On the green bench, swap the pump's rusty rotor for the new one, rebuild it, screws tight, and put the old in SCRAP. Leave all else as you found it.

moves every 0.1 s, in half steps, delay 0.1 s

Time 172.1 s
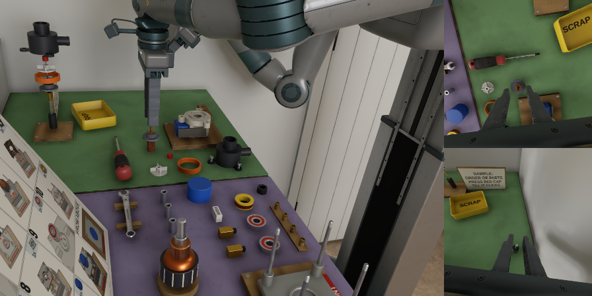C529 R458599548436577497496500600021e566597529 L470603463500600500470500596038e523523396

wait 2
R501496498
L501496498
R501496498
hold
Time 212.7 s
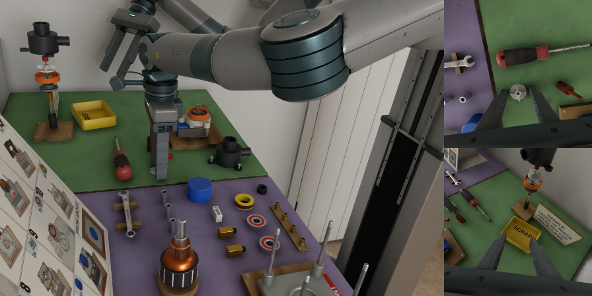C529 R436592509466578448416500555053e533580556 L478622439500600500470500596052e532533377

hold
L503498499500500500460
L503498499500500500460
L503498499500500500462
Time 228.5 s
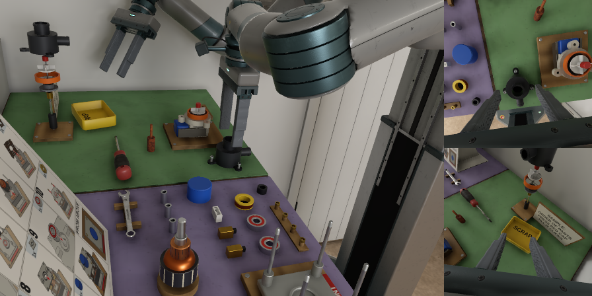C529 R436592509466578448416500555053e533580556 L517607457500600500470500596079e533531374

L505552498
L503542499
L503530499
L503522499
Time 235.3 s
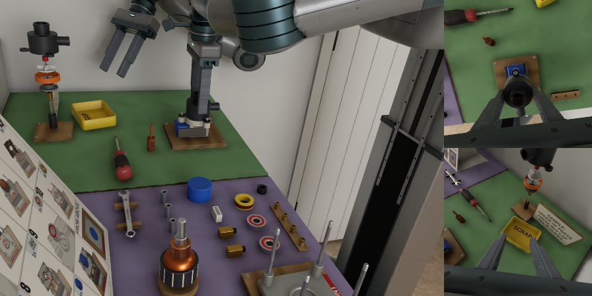C529 R436592509466578448416500555053e533580556 L497602486500600500470500596061e523527405

L503500499
L503498499500500500519
hold
hold
hold
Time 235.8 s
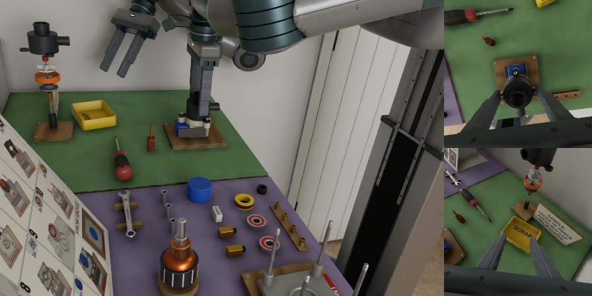C529 R436592509466578448416500555053e533580556 L497602486500600500470500596080e523527406

L503494499
L503480499
R504498495502498501500 L503462499
R509502480508492501500 L503438499
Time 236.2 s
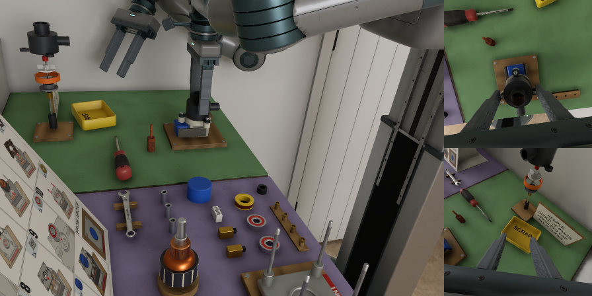C529 R436592509466578448416500555053e533580556 L497601486500600500470500596080e523527406

R515508459514486502500 L504424495500500500476
R524518428525474502500 L503422482
R533526401536464502500 L502430460e494456458
R540530378543456501500 L499440426
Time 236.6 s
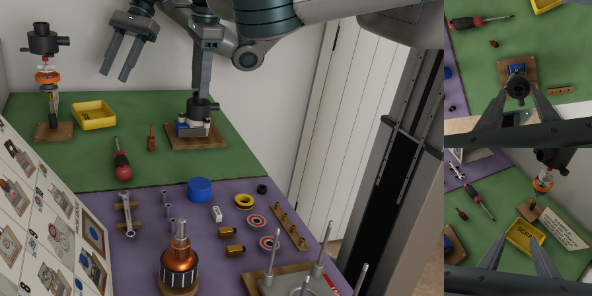C529 R438594502470582452412495547053e531579554 L497590485500600500471500596056e521521404

R543534366546450500500 L496448396
R545534361545446497500 L496454375
R547534361543444496500 L496456364
R547532361542442494500e439454398 L497456362
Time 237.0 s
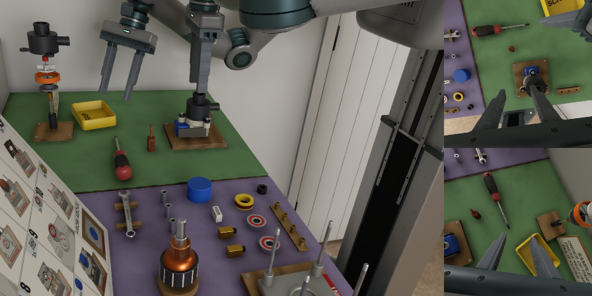C529 R444599481482593467403488520053e523576544 L495582470500600500470500596056e522516392

R546532363541442491500e440448390 L498456360500500500500
R544530369537442489500 L496456360
R542528379533446488500 L497456358
R536522398524456489500 L497458358
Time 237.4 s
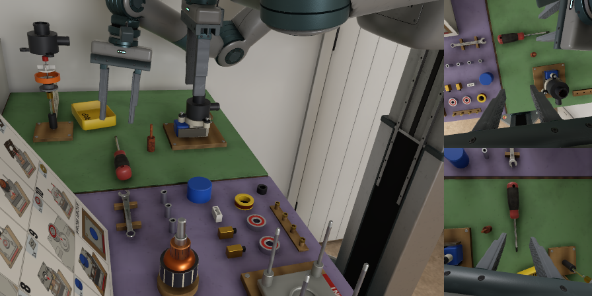C529 R450605460495599484401492486053e514569528 L494575448500600500471500596056e527511372

R528514423519466491500 L498458360e557466396
R519508456 L496460370
L497462384
R505500493501496498500 L499470410
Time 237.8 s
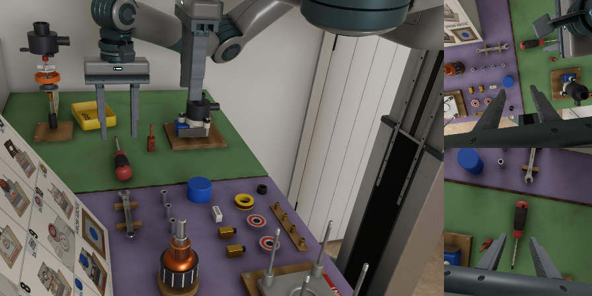C529 R454608448502600494405500468053e509562513 L493569426500600501470499596056e536506355

L499478435
L499486461
hold
hold
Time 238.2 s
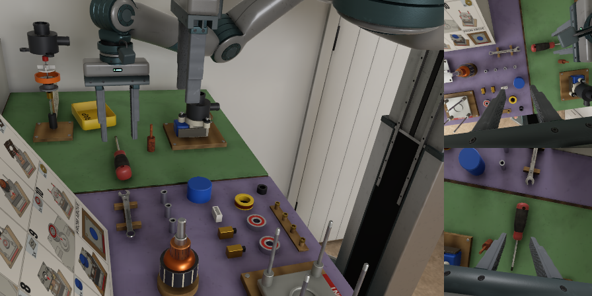C529 R454608447503600494406501467053e509562512 L492566416500600500470500596056e542504347

hold
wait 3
R503498503 L503498503
R502498505 L502498505
hold
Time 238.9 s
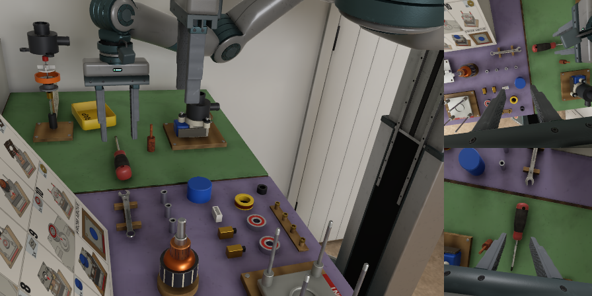C529 R454608447503600494405500467053e509562512 L492566415500600500470500596056e542504347

L502498505
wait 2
R502498501
hold
R502504501
R502518501499502502500
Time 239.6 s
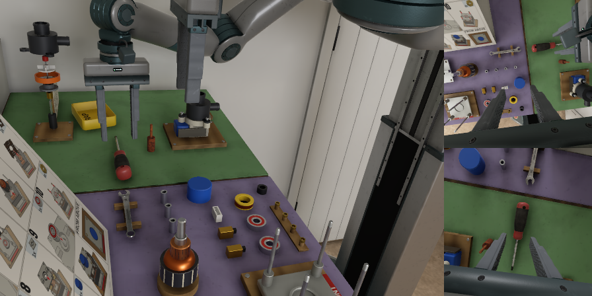C529 R454608448503600494405501467053e509562512 L492566416500600500470500596056e542504347

R502538501499504502500
R502554501
R504560502
R504552502
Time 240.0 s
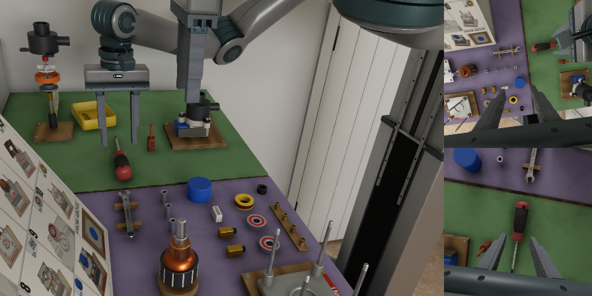C529 R454613448502600494405500469053e511564512 L492566416500600500470500596056e542504347

R502538501
R502528501
R502518501
hold
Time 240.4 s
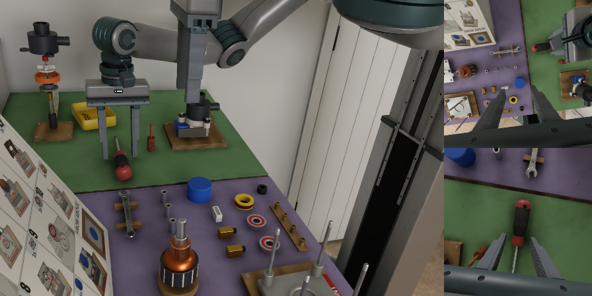C529 R454620448502600494405500469053e512566512 L492566416500600500470500596056e542504347

hold
R502500501
R502498501500500500460
R502498501500500500460
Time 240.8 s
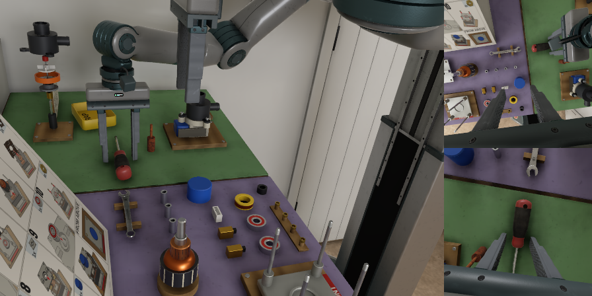C529 R454622448502600494405500469053e513566512 L492566416500600500470500596056e542504347

R502498501500500500461
hold
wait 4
R502480501
R502462501
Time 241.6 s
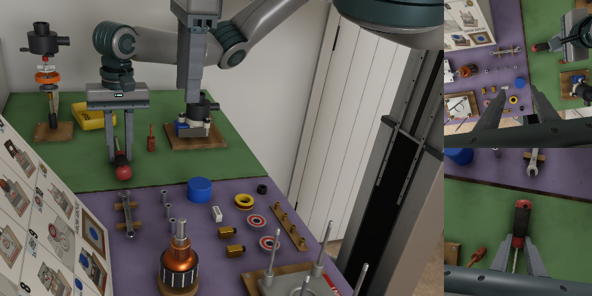C529 R454622448502600494405500469026e513566512 L492566416500600500470500596056e542504347

R502436501493502501500e485486511
R504420502483504499500
R504412500468506498500
R505414498454508496500
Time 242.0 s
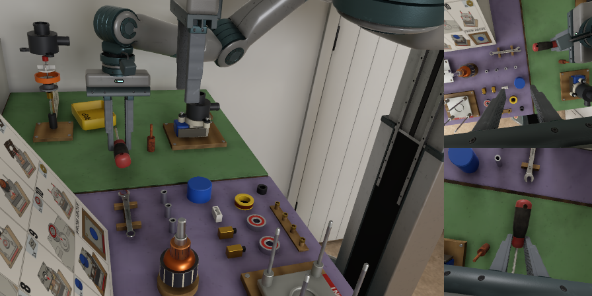C529 R454613447501599489405498470026e512565514 L492566416500600500470500596056e542503347

R506420496444510494500
R503424497438512493500
R505428498436512493500
R503432497434510492500
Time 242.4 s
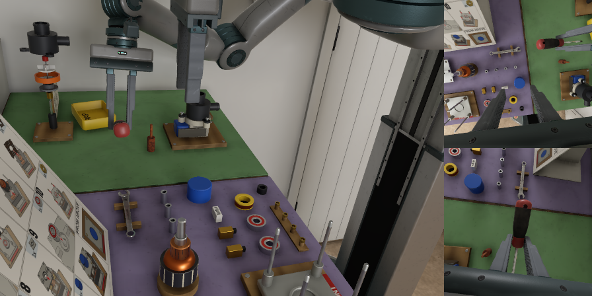C529 R455600447502592461403493477026e515569521 L492566416500600500470500596056e542504347

R504440500435510490500
R504444500435510490500 L499498502
R504452500436510488500 L488496514500504500500
R504456502436510488500 L472490530500506500500
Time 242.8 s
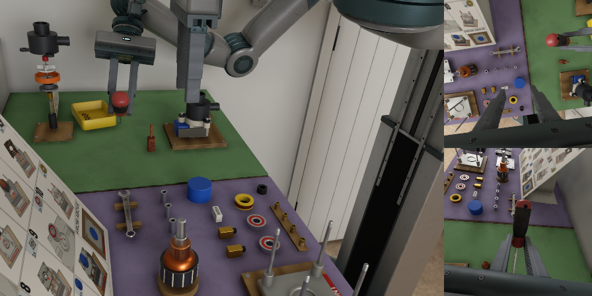C529 R455591446503573431402491485026e522576527 L492566416500600500470500596056e542504347

R503464503436508488500 L448482552500512500500
R502470505436508488500 L426476573500516500500
R502476505434506487500 L408472589500520500500
R503480508434506486500 L397468600499520502500
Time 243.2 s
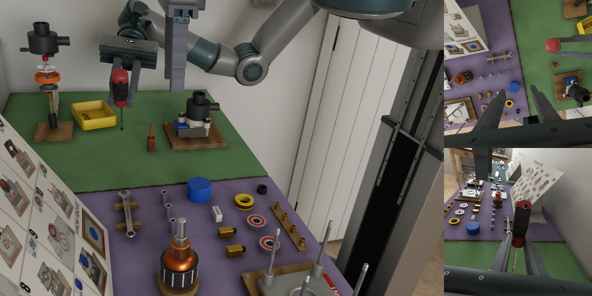C529 R456586446504545411401493492026e530582528 L484564424501600500477500597056e536502354

R505488509438504487500 L393466605499522502500e428470635
R505492509444504488500 L393466605499522502500e433468645
R504496506454502491500 L400470599499522502500e445470642
R502498505464502492500 L409478588501520503500e454478635
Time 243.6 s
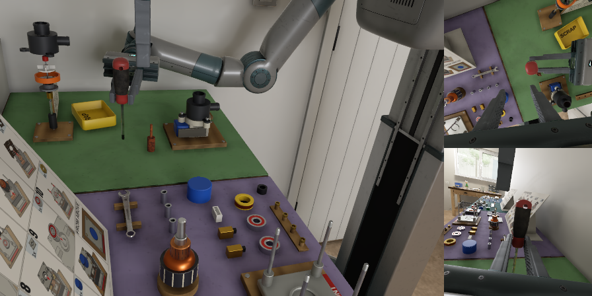C529 R456584448504513401400498496026e537586525 L467559440501600500488500599056e525498374

R503498503478502495500 L434496565e470490602
L456510542500510504500
L479514519
hold
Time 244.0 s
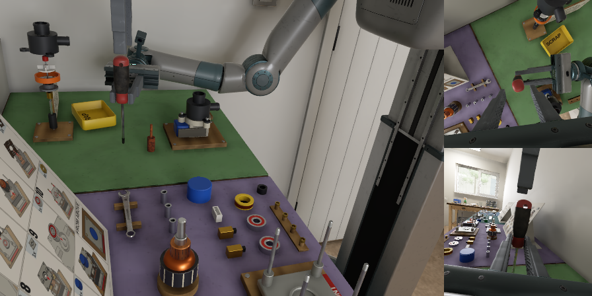C529 R456584449503500400400500497026e539587523 L457558451501600500496500600056e519496392

hold
hold
R503498499
hold
hold
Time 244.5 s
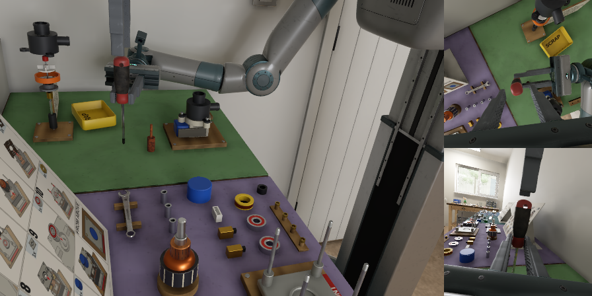C529 R456584449503500400400500497026e540587522 L456559451500600500497500600056e519496394

hold
R503498497 L503498497
R504498495 L504496495
hold
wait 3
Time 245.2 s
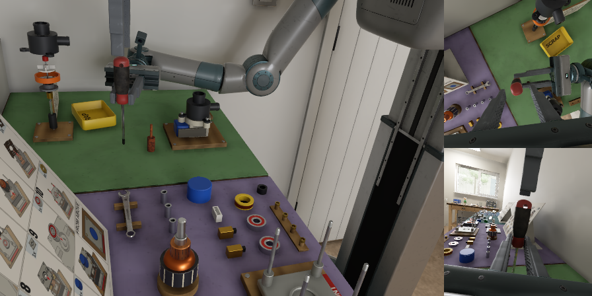C529 R456584448503500400400500497026e540587522 L456559451500600500497500600056e519496393

R503496499 L503512497
L503530497
L504554495
L504572495
L505580493
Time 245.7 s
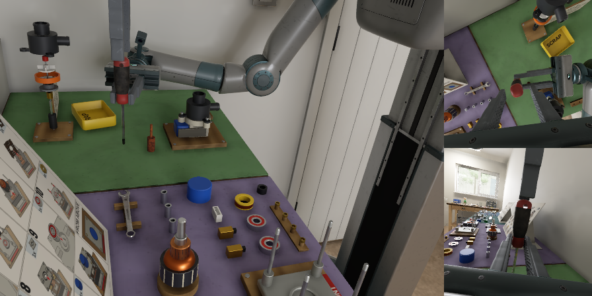C529 R456584448503500400400500497026e540587522 L456563451500600500497500600056e519498393

L504576495
L506562496
L503546497
L503532497
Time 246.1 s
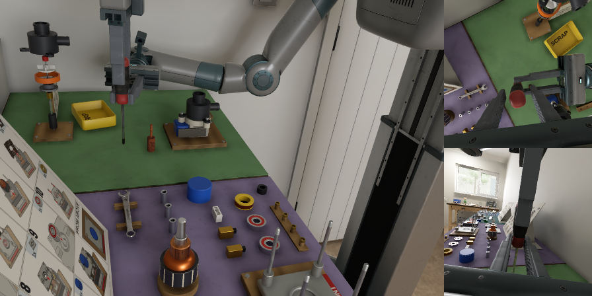C529 R456584448503500400400500497026e540587522 L456575450500600500497500600056e520506393

L503524499
L504516500
hold
hold
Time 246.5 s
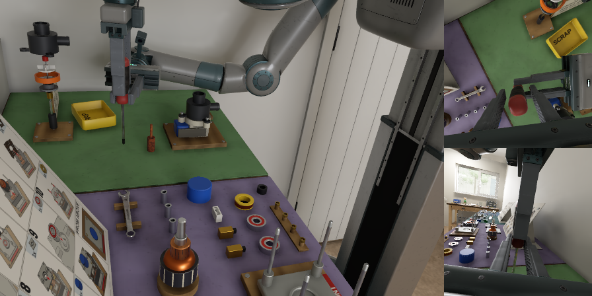C529 R456584448503500400400500497026e540587522 L456580450500600500497500600056e520509393

hold
L503498497500500500460
L503498497500500500460
L503498497500500500460
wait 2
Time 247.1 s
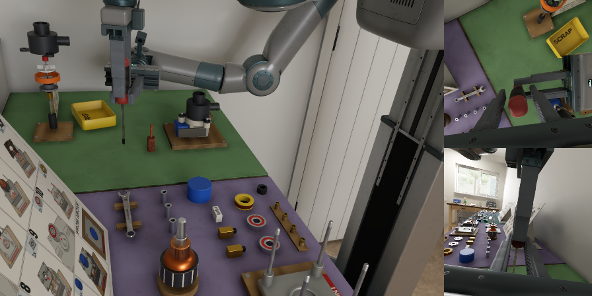C529 R456584448503500400400500497026e540587522 L456580450500600500497500600056e520509393

hold
L503496499500500500464
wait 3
L503498499
hold
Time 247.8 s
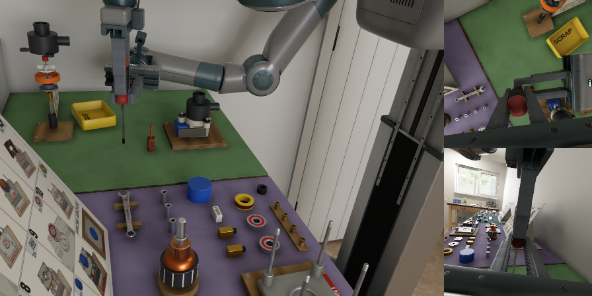C529 R456584448503500400400500497026e540587522 L456580450500600500497500600029e520509393

hold
R504498500500498500524
hold
hold
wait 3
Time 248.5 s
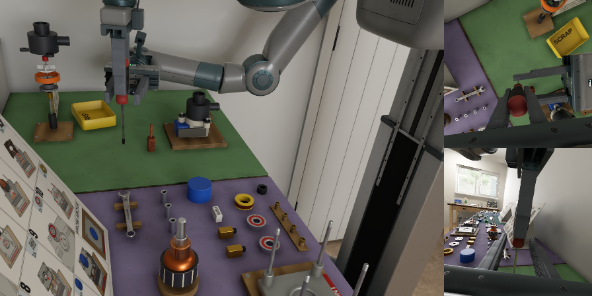C529 R456584448503500400400500497050e539587522 L456580450500600500497500600029e520509393

R501498507
R501498524
R500498546
R499498569
R499496575
